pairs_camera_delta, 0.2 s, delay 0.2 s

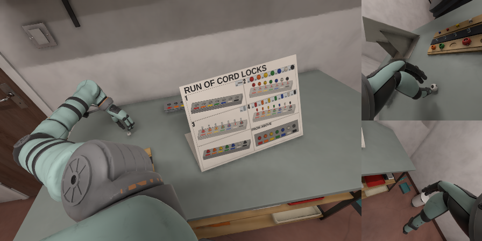R 434 189 65, 13 72 68, 88 -40 26, 81, tips 13 -10 103, 18 89 104, 3 90 105. L -242 32 695, 13 72 68, -95 -10 29, 20, tips 12 -23 105, 20 -56 105, 5 -55 105. Base. Head 62 39. Camera 514, -13 -72 -68

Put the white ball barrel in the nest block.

R: position x=+0 y=+0 z=+0 thumb thumb_x=+0 thumb_y=+0 thumb_z=+0 index index_x=+0 index_y=+0 index_z=+0 | L: position x=+0 y=+7 z=+6 rotation rx=+0.1 ry=+0.3 rz=+0.3 grip=-1 thumb thumb_x=+0 thumb_y=+0 thumb_z=+0 index index_x=+0 index_y=+0 index_z=+0 middle middle_x=+0 middle_y=-1 middle_z=+0 | base forward=+0 left=+0 turn_left=+0.0 | head pan=-0.1 tilt=+0.0
